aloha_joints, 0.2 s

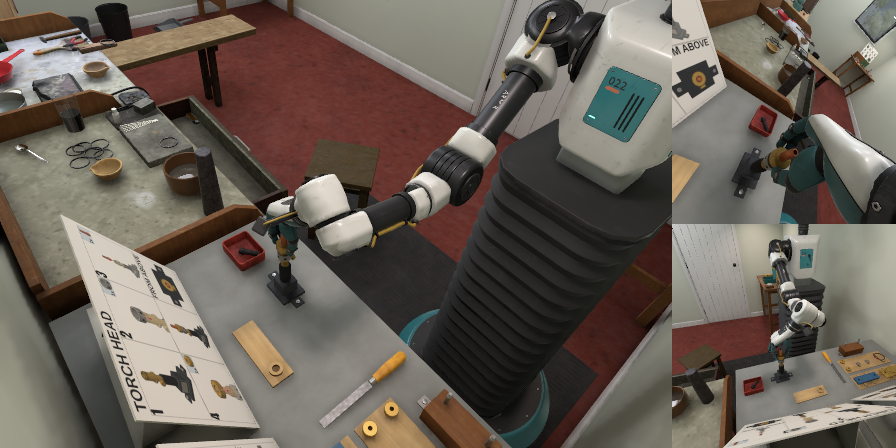R joints 43 -4 58 -40 -102 89, 564 -303 158, 1 0 -100, -8 -100 0, 27, tips 14 25 124, 24 67 125, 6 68 125, -10 43 56, -22 42 51. Torso joints 435. Base. Camera 888 204 828, -47 -52 -71, -78 62 6
[0.752, -0.063, 1.008, -0.702, -1.782, 1.552, 0.28, 0.014, 0.025, 0.124, 0.024, 0.067, 0.125, 0.006, 0.068, 0.125, -0.010, 0.043, 0.056, -0.022, 0.042, 0.051, 0.435, 0.000, 0.000, 0.000]

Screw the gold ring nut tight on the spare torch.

[0.923, -0.052, 0.699, -0.624, -1.900, 1.939, 0.13, 0.016, 0.039, 0.120, 0.023, 0.060, 0.124, 0.006, 0.061, 0.123, -0.011, 0.043, 0.056, -0.022, 0.042, 0.051, 0.435, 0.000, 0.000, 0.000]
